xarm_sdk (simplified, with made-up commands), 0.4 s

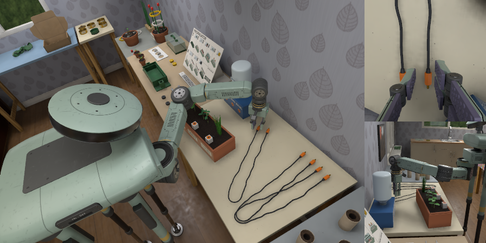R 754 87 72, 0 0 -100, -58 81 0, 28. Base. Camera 239 -561 1001, 14 69 -71, 90 -39 -20
arm.set_servo_cartesian([753.8, 87.1, 72.0, -180.0, 0.0, -144.5])
arm.set_gripper_position(200)
base.move(0.0, 0.0, 0.0)

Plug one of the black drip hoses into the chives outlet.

arm.set_servo_cartesian([762.2, 100.3, 46.4, -179.9, 0.0, -144.5])
base.move(-0.1, 0.0, 0.0)
